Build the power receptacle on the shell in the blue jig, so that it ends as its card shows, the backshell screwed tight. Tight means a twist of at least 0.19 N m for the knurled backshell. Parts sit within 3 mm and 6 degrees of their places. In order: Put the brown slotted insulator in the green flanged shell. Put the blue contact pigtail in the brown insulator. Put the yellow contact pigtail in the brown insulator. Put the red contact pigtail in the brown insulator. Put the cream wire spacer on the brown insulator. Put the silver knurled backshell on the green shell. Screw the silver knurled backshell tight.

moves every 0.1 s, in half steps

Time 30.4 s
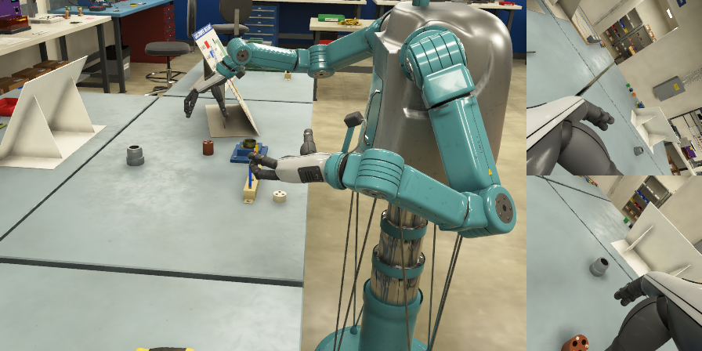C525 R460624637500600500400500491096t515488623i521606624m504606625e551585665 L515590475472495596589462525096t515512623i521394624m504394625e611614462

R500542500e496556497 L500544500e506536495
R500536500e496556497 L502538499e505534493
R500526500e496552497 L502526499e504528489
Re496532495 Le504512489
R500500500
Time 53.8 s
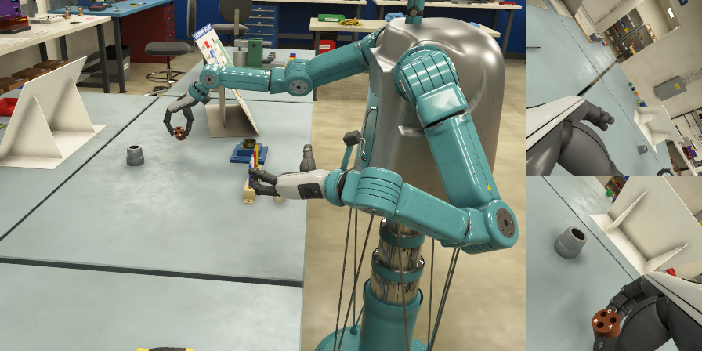C525 R435642649498600506401497510029t516523624i523569625m506567625e533593640 L515596475472495596589462525096t515512623i521394624m504394625e612621460

R499490498476524501500
R499494498477526507500
R503500496477526511500
R503498496477526513500
R503502496478526515500
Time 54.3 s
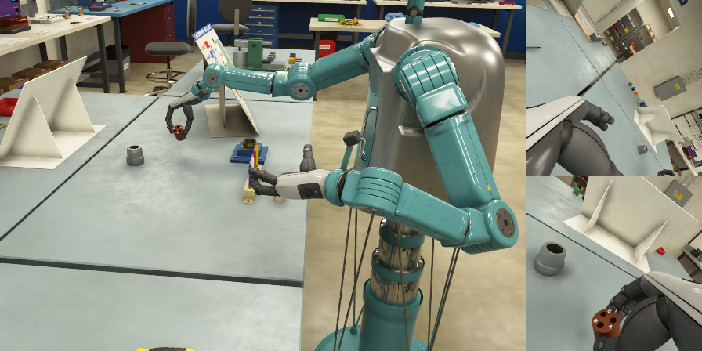C525 R435641647490599486406495534029t516523624i523569625m506567625e535596642 L515596475472495596589462525096t515512623i521394624m504394625e612621460

R502502495478526515500
R502502495478524515500
R502500495478524515500
R503502496478526515500
R502502495478526515500
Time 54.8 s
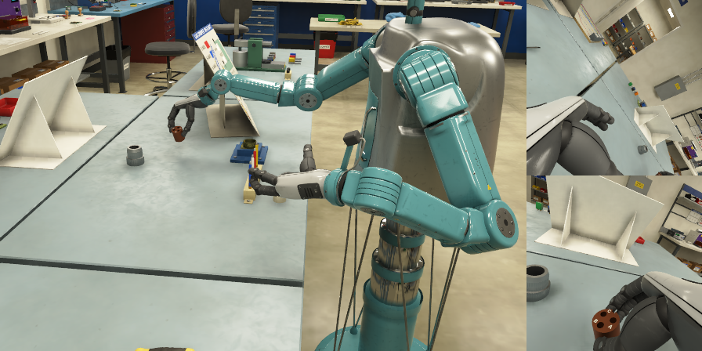C525 R435641645472592472417492556029t515523624i523569625m506567625e541605642 L515596475472495596589462525096t515512623i521394624m504394625e612621460

R504502494478526515500
R504502494478526515500
R502504495477526516500e520526490
R501504493477524516500
R503506492478524515500
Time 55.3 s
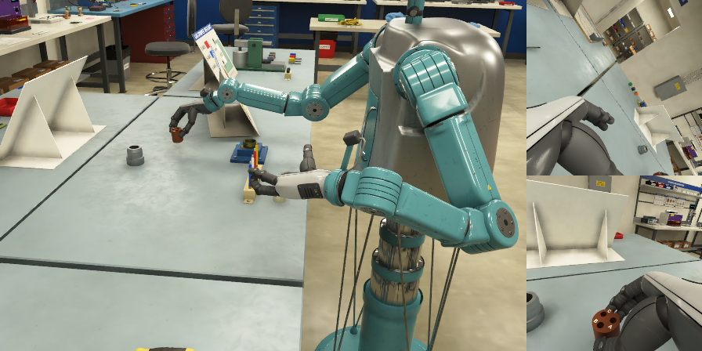C525 R435641643453579462433495574029t515523624i523569625m506567625e546612639 L515596475472495596589462525096t515512623i521394624m504394625e612621460

R504508494480524514500e518524482
R502516495483522510500e514518489
R502524495486516509500e510512493
R500530496e506506495
R500526500e504500503
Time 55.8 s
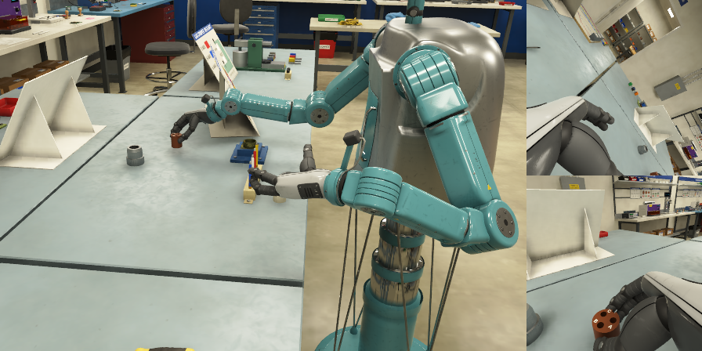C525 R435646642441571461444500583029t515523624i523569625m506567625e550617636 L515596475472495596589462525096t515512623i521394624m504394625e612621460

R500518500e501500506
hold
hold
hold
hold
R500506500
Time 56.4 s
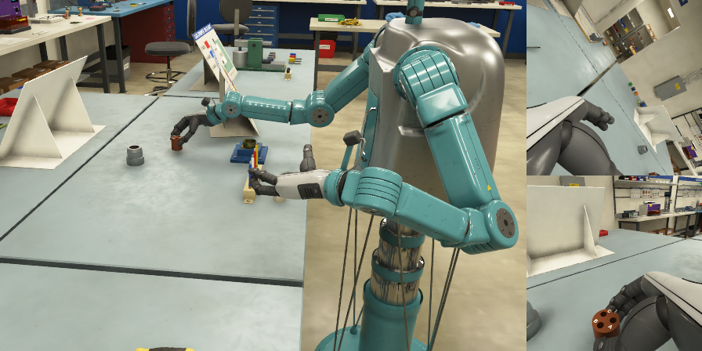C525 R435648642442571461444500583029t515523624i523569625m506567625e550617637 L515596475472495596589462525096t515512623i521394624m504394625e612621460

R500512500502500499500
R500512500
R500508500
hold
R500502500
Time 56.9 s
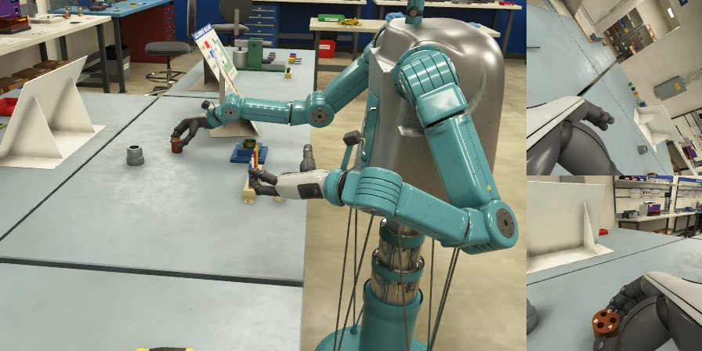C525 R435650642442572461444499583029t515523624i523569625m506567625e550617636 L515596475472495596589462525096t515512623i521394624m504394625e612621460

hold
hold
hold
Rt500508498i500495499m500498499
R500498500t501500500i500499500m500499500
R500496500t500499500i500501500m500501500
